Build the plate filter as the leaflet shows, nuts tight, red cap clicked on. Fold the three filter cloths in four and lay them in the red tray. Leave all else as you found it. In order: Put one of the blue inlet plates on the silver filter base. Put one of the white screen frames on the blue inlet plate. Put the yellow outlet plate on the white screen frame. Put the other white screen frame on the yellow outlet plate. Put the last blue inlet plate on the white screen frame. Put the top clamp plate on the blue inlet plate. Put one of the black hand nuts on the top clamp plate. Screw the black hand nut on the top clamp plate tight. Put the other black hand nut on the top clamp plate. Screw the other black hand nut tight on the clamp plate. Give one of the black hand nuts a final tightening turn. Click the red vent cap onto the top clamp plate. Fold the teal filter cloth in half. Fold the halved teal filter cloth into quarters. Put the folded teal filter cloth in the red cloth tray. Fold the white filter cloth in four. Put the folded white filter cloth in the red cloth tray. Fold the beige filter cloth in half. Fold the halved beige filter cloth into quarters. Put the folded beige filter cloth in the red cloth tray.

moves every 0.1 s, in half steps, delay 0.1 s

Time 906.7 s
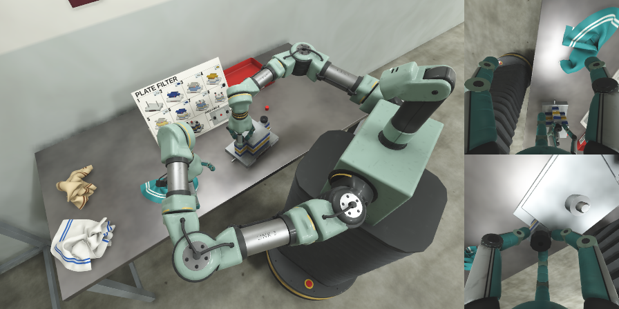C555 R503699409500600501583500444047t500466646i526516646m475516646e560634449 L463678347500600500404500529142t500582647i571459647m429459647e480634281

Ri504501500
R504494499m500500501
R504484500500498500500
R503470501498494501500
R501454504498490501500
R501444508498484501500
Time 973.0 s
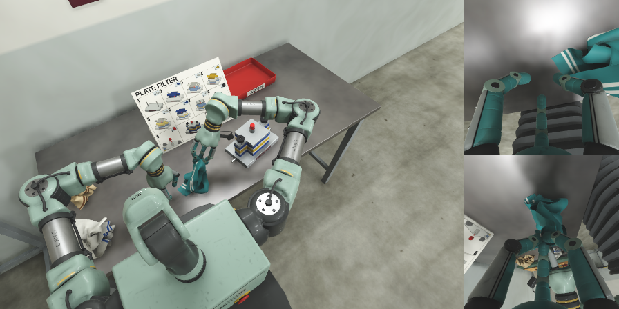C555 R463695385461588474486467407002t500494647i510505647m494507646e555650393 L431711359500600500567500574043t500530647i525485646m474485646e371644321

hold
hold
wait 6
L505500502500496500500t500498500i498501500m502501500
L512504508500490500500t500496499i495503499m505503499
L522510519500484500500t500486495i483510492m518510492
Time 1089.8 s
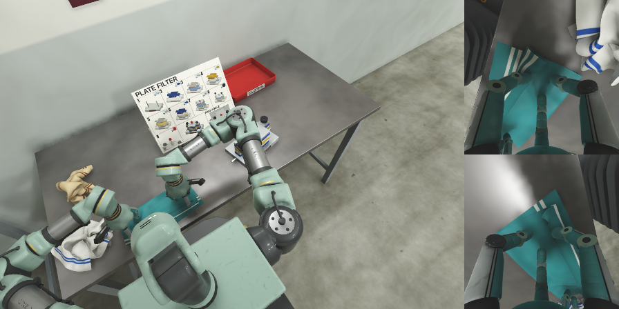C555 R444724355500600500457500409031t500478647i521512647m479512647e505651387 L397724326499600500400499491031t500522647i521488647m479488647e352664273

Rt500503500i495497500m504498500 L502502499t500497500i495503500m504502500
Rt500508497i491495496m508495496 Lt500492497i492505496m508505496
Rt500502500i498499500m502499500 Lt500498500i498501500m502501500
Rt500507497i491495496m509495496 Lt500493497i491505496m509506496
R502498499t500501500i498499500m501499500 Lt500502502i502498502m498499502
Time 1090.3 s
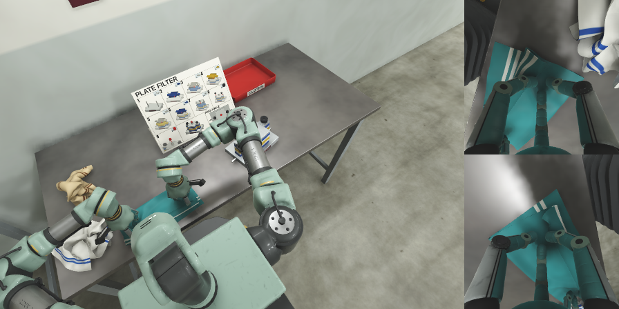C555 R444725355500600500458500409017t500483645i514508645m486508645e505651387 L397725326499600500400499491017t500517645i514492645m486492645e352665273

R502500499t500498501i503502501m498501501 L502500499
Lt500504502
L502502499
Ri502501501m498501501 L502502499
R504500499 L503504497
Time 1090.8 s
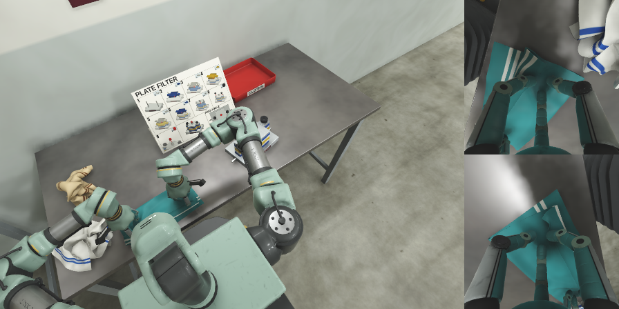C555 R444725355500600500458500409021t500482646i516509646m484509646e505652387 L397725326499600500400499491021t500519647i516490647m484491647e352665273

L501504497
L501504497
R501500497 L502504499
Li501500500
hold
Lm499499500
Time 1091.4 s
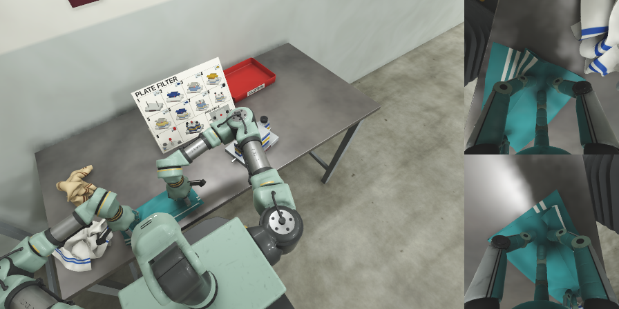C555 R444725355500600500458500409022t500482646i517510646m484509646e505652387 L397726326499600500400499491021t500519647i516491646m484491646e352666273

hold
R502498499 Lt500501500
Li502500501
hold
Lm499499500
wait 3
Li502499502
Ri508505500
Ri512507501
Ri520512504
Ri520512503
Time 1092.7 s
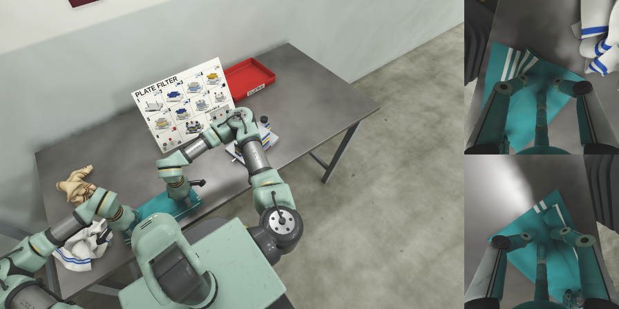C555 R445725355500600500458500409028t500482646i524514647m484509646e505652387 L397726326499600500400499491022t500519647i516491647m483490646e352666273

Ri520512502 Li503499501
Ri521512500
Ri521511498
Ri518510498 L501502497
Ri514507498 Lm500501500
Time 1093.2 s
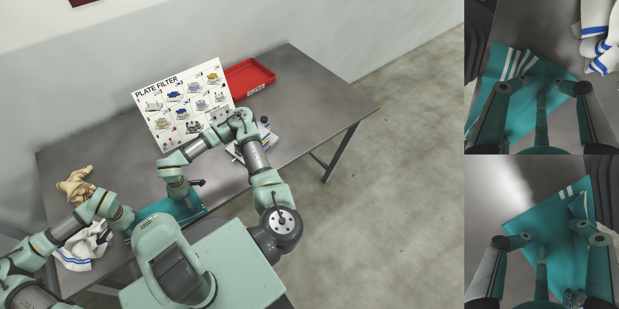C555 R444725355500600500458500409052t500481646i555532649m484509646e505652387 L397726326499600500400499491022t500519647i516491646m483490646e352666273

Ri510505498 Li503498502
Ri508504499
Ri507504499
Ri506504499
Ri506504498
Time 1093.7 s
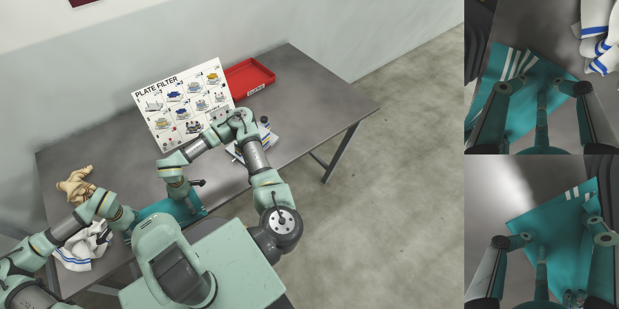C555 R445725355500600500458500409062t500481646i569540647m484509646e505652387 L397726326499600500400499491022t500519647i516491646m483491646e352666273

hold
hold
hold
Ri501500500
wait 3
Li511494500
Li517490503
Li520488505
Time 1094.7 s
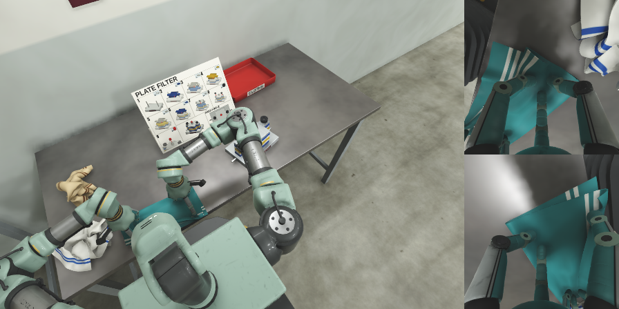C555 R445725355500600500458500409065t500481646i573542645m484509646e505652387 L397726326499600500400499491023t500519647i517490646m483491646e352666273

Li520488504
Li520488503
Li520488501
Li520488500
Lt500499500i520488499
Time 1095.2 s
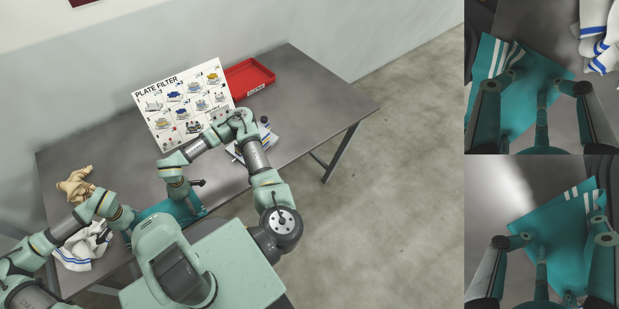C555 R445725355500600500458500409065t500481646i573542645m484509646e505652387 L397725326499600500400499491037t500519647i536479649m483491646e352665273

Li520488498
Li516490498
Li512493498
Li509495499
Li507496499
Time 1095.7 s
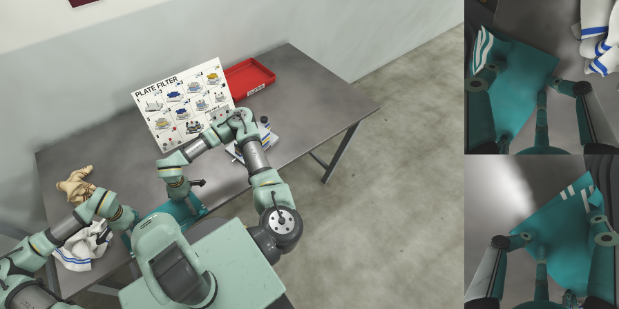C555 R444725355500600500458500409065t500481646i573542645m484509646e505652387 L397726326500600499400499491057t500518647i562464647m483491646e352666273

Li507496499
Li507496499
Li506496498
Li506496498
Li506497498
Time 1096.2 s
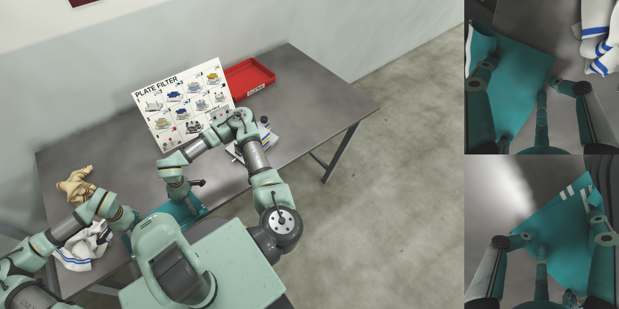C555 R444725355500600500458500409065t500481646i573542645m484509646e505652387 L397726326499600500400499491064t500518647i571459645m484491646e352666272

hold
hold
hold
R502486499 L502486499
R502474499 L502474499
R501464497 L502460499499500498500
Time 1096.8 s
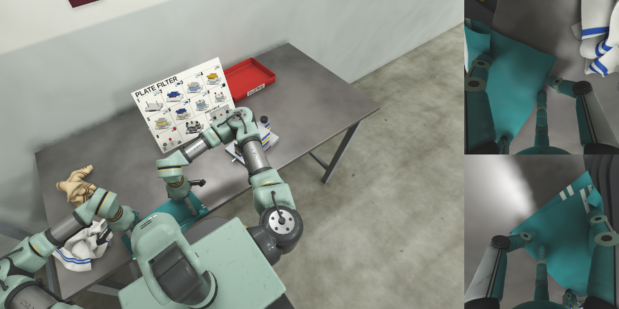C555 R444724355500600500458500409065t500481646i573542645m484509646e506651387 L397725326499600500400499491068t500518647i577456643m484491646e352665273

R501460497 L502456499
R501460497 L502454499
R502504499 L502506499500500500500
L502518499
hold
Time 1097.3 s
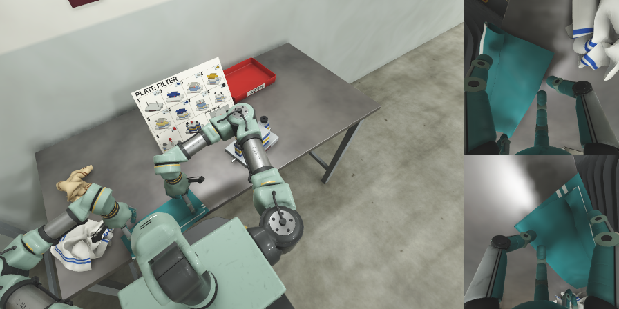C555 R445721355500600500458500409066t500481646i573542645m484509646e506649387 L397722326500600500400500491068t500518647i577456643m483491646e352663273

hold
hold
R505488490t500480500i469482503m481511500 L512486493t500520500i467519506m481489500
R507476480t500469500i469482501m474515500 L523472487501498502500t500531500i465520503m474485500
R512462465t500470500i477487499m474515500 L537458479501496502500t500530500i473515501m474485500
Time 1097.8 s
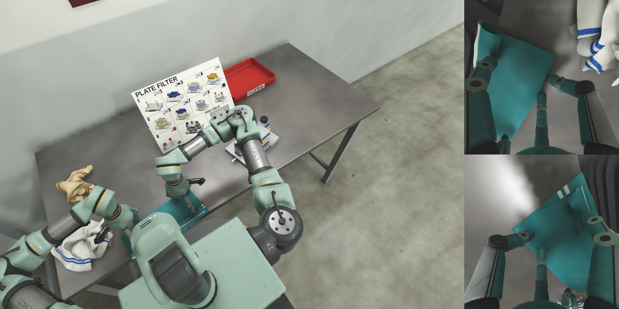C555 R445722355500600500458500409067t500472647i559534649m476514647e506650387 L397722326500600500400500491069t500528647i563464648m476487647e352664273

R516456451500498500500 L551452470500494500500
R518460440 L560456460500492500500
R519470433 L567466451500492500500
R519486433500498500500 L564482448m499499500
R518498440 L556496451
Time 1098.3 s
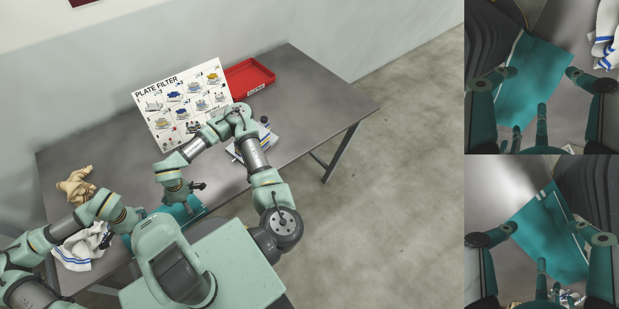C555 R448715344500600500459500409088t500448647i545526646m455526647e502646387 L409715318499600501401499486088t500552647i545474647m455475647e353662277

R516508451 L544508458
R512512463 L534512466
R509510477
L512504487
hold
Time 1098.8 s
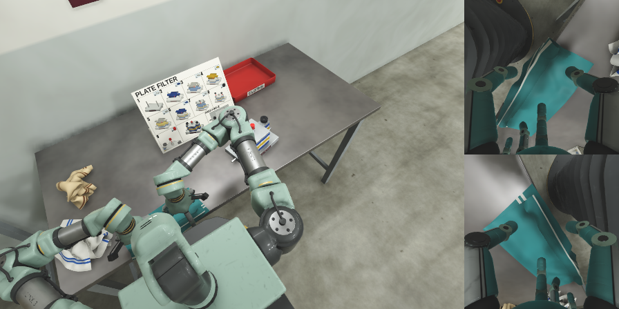C555 R450716337500600500459500409088t500448647i545526646m455526647e499649386 L415716312499600500401499486088t500552647i545474647m455474647e354665279

hold
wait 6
R501504497 L502506499
R501512497 L502514499
R501526497 L502526499
R502534499 L502534499
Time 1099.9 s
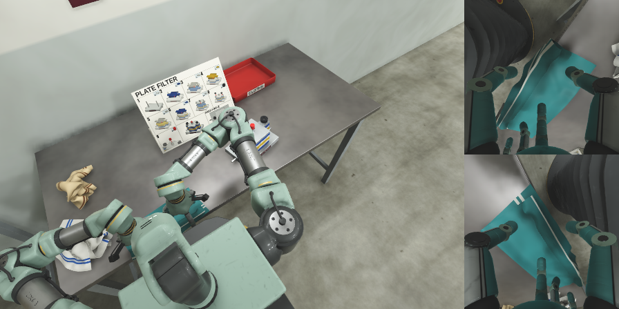C555 R450718337500600500459500409088t500448647i545526646m455526647e499650386 L415718312499600500401499486088t500552647i545474647m455474647e355666279

R502540499502498499500 L502538499501500497500
R502538499 L502540499
R501532497 L502534499
R501524497500500500500 L502526499500500500500
R502514499 L502514499
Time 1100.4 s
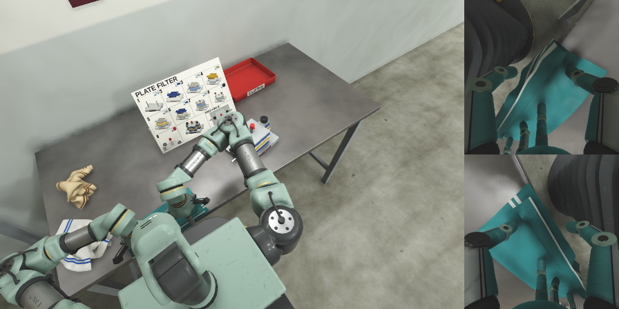C555 R449725337500600500460500408088t500448647i545526646m455526647e498654385 L415725312501600500401501486088t500552647i545474647m455474647e355670277

hold
hold
R502502499
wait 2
R502502506 L500502506
R501502513499502498500m499501501 L499502515
R499502526499504498500 L495502527499502498500
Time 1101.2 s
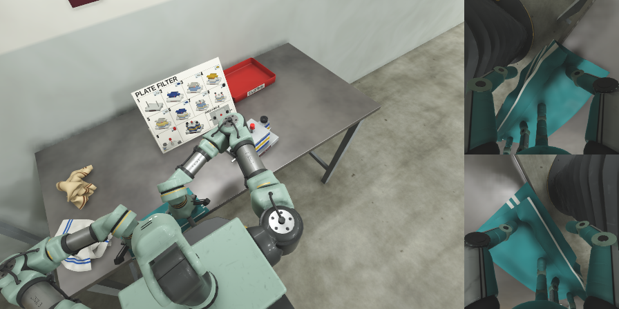C555 R449726337500600500460500408088t500448647i545526646m455526646e498656385 L415726312500600501401500486088t500552647i545474647m455474646e355671277

R496502536 L493502539499504498500t500500499m499499500
R496502544499506498500 L491502548500506500500
R495502549499506498500m499498501 L489502556500506500500
R495502553499508498500m499498500 L489502560500506500500m498500501
R495502553 L489502560500506500500t500501501
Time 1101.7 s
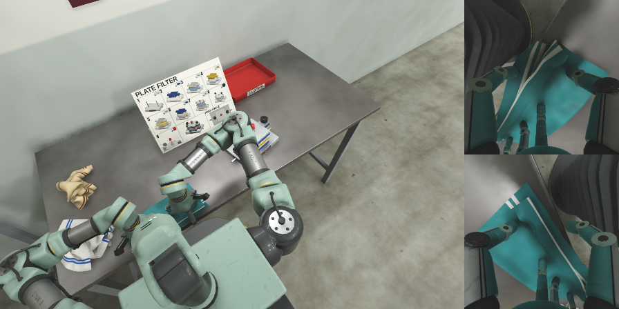C555 R448726344500600500457500410089t500448647i545526646m455528647e503655387 L413726321500600501401500489088t500552646i545474647m456473646e356670280

R495502555501508497500m499498500 L489502562500506500500m497500501
R495502553e517492504 L487502563500506500500
R495502553502508499500m499498501e517492504 L487502563500508500500i498501500
R495502553e517492504 L487502561t500499500
R495502549500506500500e514496503 L488502554500506500500i498501500
